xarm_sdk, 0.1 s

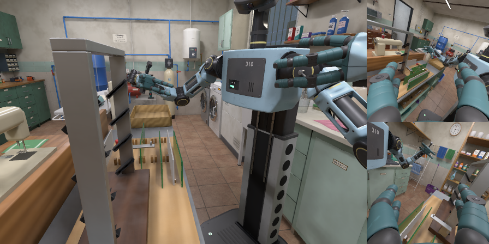R 423 -168 331, -10 99 -7, 94 12 33, 112, tips 19 -66 131, 19 66 131, -19 66 131, -19 -66 131. L 323 335 429, 25 -97 -7, -91 -26 33, 112, tips 19 66 131, 19 -66 131, -19 -66 131, -19 66 131. Base. Camera 711 578 431, -46 -83 -31, -87 49 0
right.set_servo_cartesian([422.5, -167.6, 331.2, 102.0, -70.3, 174.4])
right.set_gripper_position(850)
right.move_thumb(18.6, -65.9, 131.2)
right.move_index(18.6, 65.7, 131.2)
right.move_middle(-18.6, 65.7, 131.2)
right.move_ring(-18.6, -65.7, 131.2)
left.set_servo_cartesian([323.5, 334.9, 429.2, 101.9, -70.3, 3.3])
left.set_gripper_position(850)
left.move_thumb(18.6, 66.1, 131.0)
left.move_index(18.6, -66.1, 131.0)
left.move_middle(-18.6, -66.1, 131.0)
left.move_ring(-18.6, 66.2, 131.0)
base.move(0.0, 0.0, 0.0)

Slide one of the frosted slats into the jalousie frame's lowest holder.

right.set_servo_cartesian([432.3, -169.0, 330.5, 109.1, -71.3, 165.7])
right.set_gripper_position(756)
right.move_thumb(18.6, -53.8, 131.2)
right.move_index(18.6, 53.7, 131.2)
right.move_middle(-18.6, 53.7, 131.2)
right.move_ring(-18.6, -53.7, 131.2)
left.set_servo_cartesian([326.0, 320.0, 420.3, 110.3, -71.4, -6.2])
left.set_gripper_position(758)
left.move_thumb(18.6, 54.1, 131.0)
left.move_index(18.6, -54.1, 131.0)
left.move_middle(-18.6, -54.1, 131.0)
left.move_ring(-18.6, 54.2, 131.0)
